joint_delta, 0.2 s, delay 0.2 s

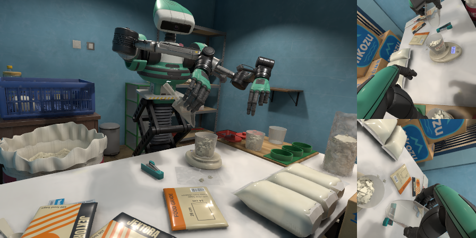R joints 102 27 -100 86 50 -96 59, 597 -182 964, -13 -52 -85, 98 -22 -2, 51, tips 17 12 125, 21 78 126, 4 77 126, -13 76 122, -27 75 109. L joints 66 38 -48 85 75 -73 -19, 592 137 942, -1 0 -100, -60 80 1, 96, tips 15 12 123, 24 -106 124, 6 -106 126, -10 -40 66, -21 -39 60. Torso joints 244. Base. Camera 1207 -571 1083, -85 49 -22, 48 87 7

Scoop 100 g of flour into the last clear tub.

R503683522656521474586485t502556478i499468491m500482494r500494499l500498500 L498499499497499502498500t500500499i500500500m500499500r500500500l500500500 T502 B500500500
